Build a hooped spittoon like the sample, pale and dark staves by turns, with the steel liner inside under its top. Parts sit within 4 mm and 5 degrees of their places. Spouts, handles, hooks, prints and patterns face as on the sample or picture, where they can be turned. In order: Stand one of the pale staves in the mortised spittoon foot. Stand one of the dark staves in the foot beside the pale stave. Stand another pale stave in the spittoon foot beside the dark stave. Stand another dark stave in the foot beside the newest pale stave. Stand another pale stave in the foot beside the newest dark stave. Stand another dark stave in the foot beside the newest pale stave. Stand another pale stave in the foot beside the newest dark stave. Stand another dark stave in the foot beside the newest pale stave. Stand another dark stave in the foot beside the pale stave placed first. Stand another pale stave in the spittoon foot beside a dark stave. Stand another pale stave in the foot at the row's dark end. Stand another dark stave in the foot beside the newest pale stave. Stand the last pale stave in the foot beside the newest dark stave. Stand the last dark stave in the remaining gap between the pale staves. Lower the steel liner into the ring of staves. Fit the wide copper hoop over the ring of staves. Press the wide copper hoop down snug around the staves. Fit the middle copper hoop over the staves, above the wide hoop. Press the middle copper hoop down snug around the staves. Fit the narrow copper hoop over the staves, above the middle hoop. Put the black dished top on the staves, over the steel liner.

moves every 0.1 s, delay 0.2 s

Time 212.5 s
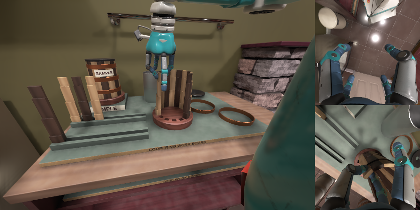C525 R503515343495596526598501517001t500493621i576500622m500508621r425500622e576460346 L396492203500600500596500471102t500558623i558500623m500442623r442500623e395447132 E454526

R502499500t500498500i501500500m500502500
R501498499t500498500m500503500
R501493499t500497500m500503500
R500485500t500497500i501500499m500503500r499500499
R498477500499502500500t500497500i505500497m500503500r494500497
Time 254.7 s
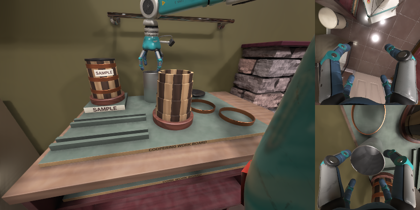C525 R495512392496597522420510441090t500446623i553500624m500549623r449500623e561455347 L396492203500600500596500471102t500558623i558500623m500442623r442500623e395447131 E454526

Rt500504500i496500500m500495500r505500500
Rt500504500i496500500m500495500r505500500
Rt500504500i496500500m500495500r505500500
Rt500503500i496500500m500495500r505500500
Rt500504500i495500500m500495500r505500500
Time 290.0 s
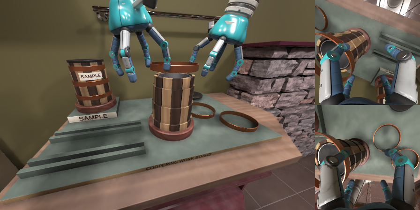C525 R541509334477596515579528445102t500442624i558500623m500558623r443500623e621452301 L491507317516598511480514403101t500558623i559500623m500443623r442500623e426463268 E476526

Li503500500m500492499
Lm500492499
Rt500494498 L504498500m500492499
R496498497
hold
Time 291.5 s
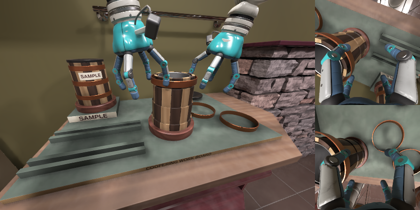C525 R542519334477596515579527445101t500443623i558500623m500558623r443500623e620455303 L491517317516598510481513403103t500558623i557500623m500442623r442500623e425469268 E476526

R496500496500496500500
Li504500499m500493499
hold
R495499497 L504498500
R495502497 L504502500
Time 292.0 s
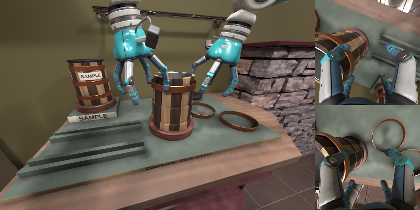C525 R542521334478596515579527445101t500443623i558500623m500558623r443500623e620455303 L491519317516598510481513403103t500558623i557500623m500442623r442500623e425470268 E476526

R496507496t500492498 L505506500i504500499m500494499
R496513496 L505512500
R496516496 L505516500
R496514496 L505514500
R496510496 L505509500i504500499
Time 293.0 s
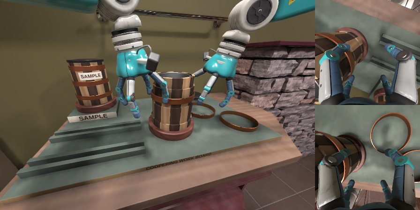C525 R542530334478596515579527445102t500442623i558500623m500558623r443500623e619459305 L491528317516598510481513403102t500558623i558500623m500442623r442500623e425474268 E476526

hold
hold
R497502496 L506497501
R498507497501497501500t500494500 L507498501
R497507497 L506500501
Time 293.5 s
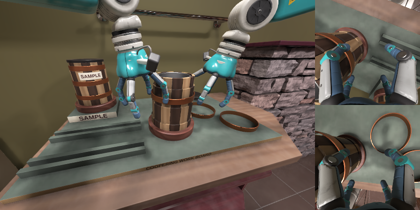C525 R542530334478596515579527445102t500442623i558500623m500558623r443500623e620459305 L491528317516598510480513403102t500558623i558500623m500442622r442500623e425474268 E476526

R495504497500497500500 L505502501m500493500
R493501497498497499500 L503502501499501498500i503500500
R493499496496497498500 L501502500497501497500
R493497495496496498500 L501502499496500497500
R494496493497496499500t500493498 L503503497497500497500m500494499
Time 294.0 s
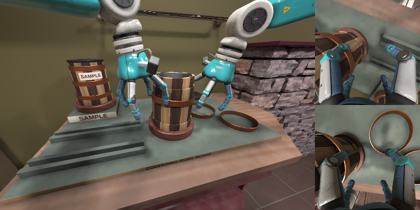C525 R542533334479597513579524444101t500443624i558500623m500558623r443500623e618461306 L491529317518598508480511403103t500558623i559500623m500442623r442500623e425476268 E476526

R496497493500497500500 L505502497500501499500
R498499493502496502500 L506501497503501500500i502500499
R497501495504496503500 L507500499504501501500m500495499
R496502497504496503500 L506499501505501502500m500496499
R496501497503497502500t500495499 L505498501i501500500
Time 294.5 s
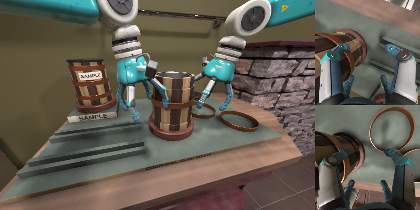C525 R542533334479597513579525445102t500441623i558500623m500558623r443500623e619461306 L491532316518598508481511402104t500558623i559500623m500441623r442500623e425477268 E476526

L505498501i501500500
Lm500496499
Lm500497499
L505499501
R496503496 L505502501i500500501
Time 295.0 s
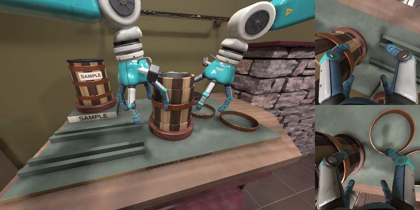C525 R542534334477596516579528445102t500442623i558500623m500558623r443500623e619461305 L491532317516598510480513403103t500558623i559500623m500441623r442500623e425477268 E476526

R496508496 L505507501
R496512497 L505511501
R496514497 L505513501m500498500
R496513496 L505513500i499500500
R496510496 L505510500
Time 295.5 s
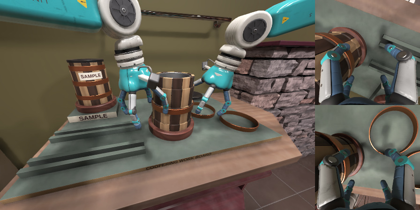C525 R542539334477596516579528445102t500442623i558500623m500558623r443500623e619464306 L491537317517598510480513403103t500558623i559500624m500441623r442500623e425479268 E476526

R496505496 L505505500i499500499m500499500
hold
R496501496
Rt500496500
R496500497 L504499500m500499500
R500499499 L500499499i498500501m500500501
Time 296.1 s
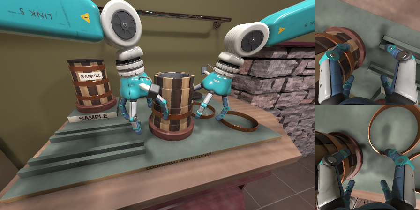C525 R542542334477596516579528445103t500441623i558500623m500558623r443500623e618465307 L491540317517598511481514403103t500558623i559500622m500441623r442500623e425481268 E476526

R504498502t500497500 L497497497
R503493502e500493499 L497492497m500501500
R502488500t500501500 L498488498
R500486499500499500500t500503500 L500486499i501500500
R500487499t500504500 L501488500i501500500
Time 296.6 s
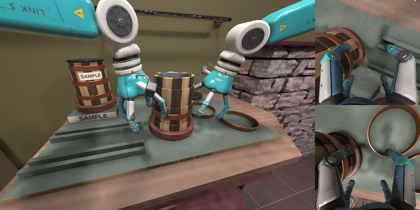C525 R543540335477596515580528447105t500439623i558500623m500558623r443500623e619463306 L490537316517598511480514403103t500558623i557500623m500442623r442500623e423480267 E476526

R497492497 L504492502
R494497495 L507497503
L506499502
hold
hold
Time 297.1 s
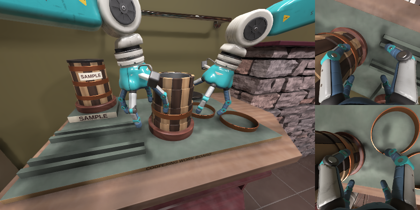C525 R541537334476596515580528447101t500443623i558500623m500558623r443500623e619462306 L492535317517598510480514403102t500558623i557500623m500443623r442500623e426478268 E476526

R500503499t500499500 L501502500
R500507499 L501506500
R499509499 L501509500
R499509499 L501510500
R499513498t500499501 L502511500
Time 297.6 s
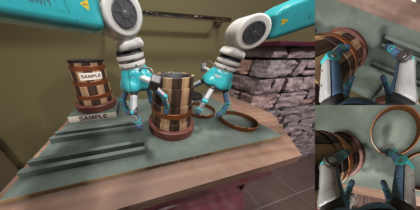C525 R541539334476596516580529447101t500443623i558500623m500558623r443500623e618463306 L492537317517598511480514403102t500558623i558500623m500442623r442500623e426479268 E476526

R500516498 L502514501500500501500
R499516499 L502516501m500500501
R499514498t500502501 L502517500
R498513498t500503501 L502517499i496500501m500501501
R499512498t500504501 L502517499i494500502
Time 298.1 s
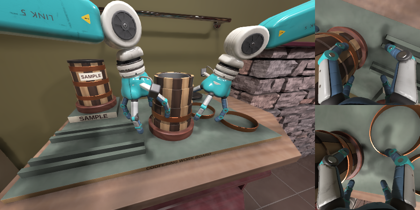C525 R541544334475595517579530447105t500439623i558500623m500558623r443500623e618466307 L492541318519597512481516403103t500558623i562500622m500441623r442500623e425482268 E476526

R499512497 Li493500502
Rt500506502 Li492500503
R498510498t500507502 Li491500503m500503501
Rt500508502 Li490500503m500503502
R498509498t500509502 Li489500503m500504502
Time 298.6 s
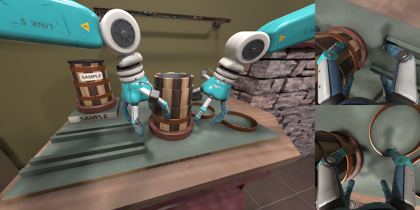C525 R541545335473594519578533447106t500438622i558500623m500558623r443500623e619467307 L492542318520597514481517403104t500558623i562500622m500440622r442500623e425483268 E476526

R500505499t500510502 L500507499
R501500499t500510502 L499503498i488500503
R502496500t500511502 L497498498i487500503m500505501
R503493500 L496494497i487500502
R506492502t500509501 L494492495i488500502
R507492504t500505500 L493492494i495500500m500499499
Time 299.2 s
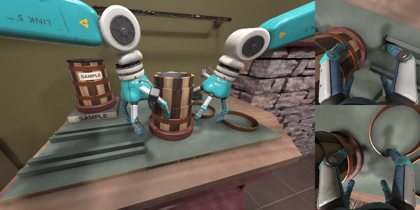C525 R542543334475595516580530448101t500443624i558500623m500558623r443500623e619465306 L491541317519598512481515403102t500558623i557500624m500443624r442500623e424481267 E476526

R507492504t500496499 L492493494i505500499
R507493504t500489499i504500500m500504500r495500500 L491493494i508500498
R506493504500501499500t500481499i512500500m500512500r487500500 L490493493499500501500
R504493506499502498500t500479498i520500497m500520497r480500497 L486493492499499502500m500499500
R506496513497506495500t500482495i518500495m500518495r482500495 L475494486498497502500
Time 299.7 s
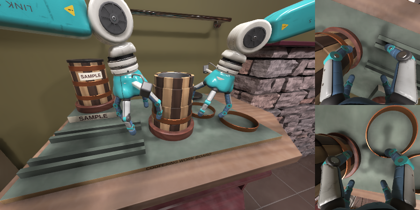C525 R545540336476596515580528447104t500442624i560500624m500560623r440500623e620463305 L487538314517598511480514403101t500558623i555500624m500443623r442500623e419479266 E476526

R510501523495511492500t500489496m500511496 L462495479498496503500i501500500
R511507533492517490500t500494497e480504517 L450497473497496504500
R508511538491521490500 L444499470497496504500
R503511535493520492500 L441500468496495504500
R499510526494517494500 L441500467496494504500
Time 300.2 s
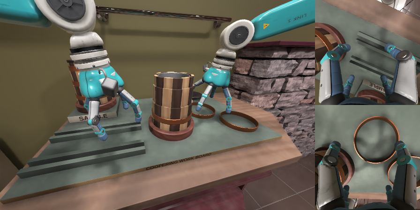C525 R550541348491599508570512430126t500420619i580500619m500580619r420500619e612464312 L468535304511599508485510402102t500558623i558500623m500442623r442500623e400476258 E476526

R498507517496512496500 L443499467497495504500
R498505511497508498500 L444500469497495504500
R499502505499504499500 L453500474497496503500
L462500479497497503500
L473499485498498502500
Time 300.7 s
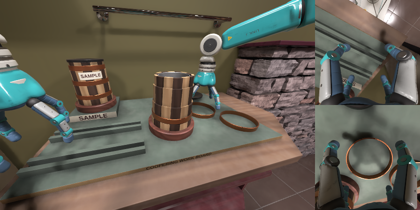C525 R550546359500600500551500414126t500419619i580500619m500580619r420500619e603469317 L436536287503600503494504400102t500558623i558500623m500442623r442500623e378472239 E476526

L480500488498498501500
L485500491499498501500
L489499494
L495499496
hold
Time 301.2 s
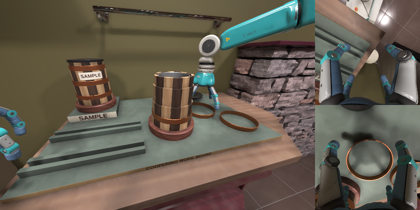C525 R550546359500600500551500414126t500419619i580500619m500580619r420500619e603469317 L424536280500600501498501400102t500558623i558500623m500442623r442500623e372471230 E476526

hold
hold
R502503498
R504509497
R505516497
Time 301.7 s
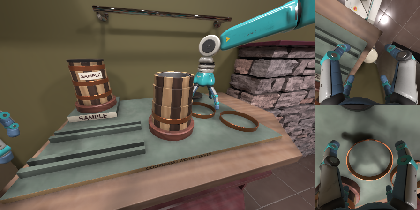C525 R550546359500600500551500414126t500419619i580500619m500580619r420500619e603469317 L423536280500600501498501400102t500558623i558500623m500442623r442500623e372471230 E476526

R504519498t500507503i495500502m500496502r503500502
R501517499t500514504i487500504m500489504r511500504
R500513499m500489504r511500504
R500506499m500491503r510500503
Rt500491497m500497501r508500501
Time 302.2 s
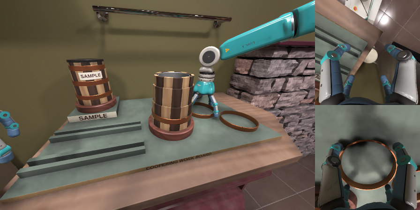C525 R551555359500600500551500414126t500430622i571500622m500572622r428500622e603474318 L423536280500600501498501400102t500558623i558500623m500442623r442500623e372471230 E476526

Rt500495499i489500503m500489503r510500503
R501500499t500503502i480500505m500480505r519500505
Rt500512504i471500505m500472505r527500505
R501499500t500511504
R500493500
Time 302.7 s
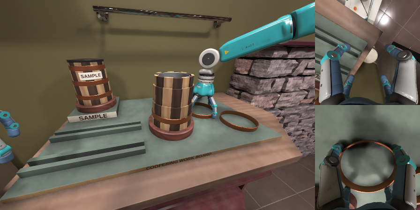C525 R551556359500600500551500414126t500429623i569500622m500569623r431500623e603474318 L423536280500600501498501400102t500558623i558500623m500442623r442500623e372471230 E476526

R499486500
R494479502
R487475504500498500500t500508502
R474476508500496500500
R460480513500494500500
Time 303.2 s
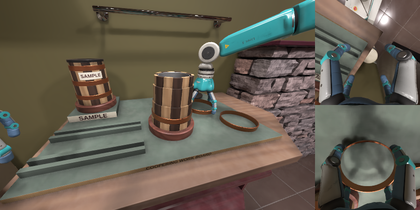C525 R549548360500600500552500415126t500429623i569500623m500569623r431500623e602471318 L423536280500600501498501400102t500558623i558500623m500442623r442500623e372471230 E476526

R448484516500492500500
R440487516501491500500
R436491511501490500500
R434494504501489500500
R435496494500489500500
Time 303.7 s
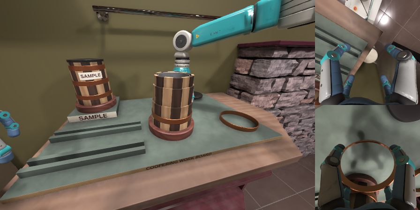C525 R520541368500600500564500423126t500429623i569500623m500569623r431500623e576473325 L423536280500600501498501400102t500558623i558500623m500442623r442500623e372471230 E476526

R435497485500489500500
R442498474501489500500
R447498466501490501500
R454499456500491501500
R459499449500491500500
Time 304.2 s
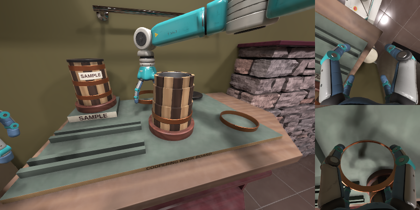C525 R487541358500600500578500438126t500429623i569500623m500569623r431500623e549475324 L423536280500600501498501400102t500558623i558500623m500442623r442500623e372471230 E476526

R463501444500491500500
R465501443500491500500
R466502443500491501500e473499490
R468503445500492500500e473499487
R473503451500493500500
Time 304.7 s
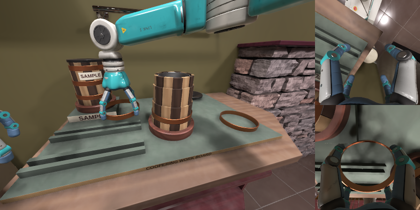C525 R466542330500600500588500452126t500429623i569500623m500569623r431500623e535474320 L423536280500600501498501400102t500558623i558500623m500442623r442500623e372471230 E476526

R478502461500494500500
R485502472500496500500t500507502i473501504r526501504
R488500479500497501500i473501504r526501504
R492500485500497501500i473501504r527501504
R494499488i473501504r527501504
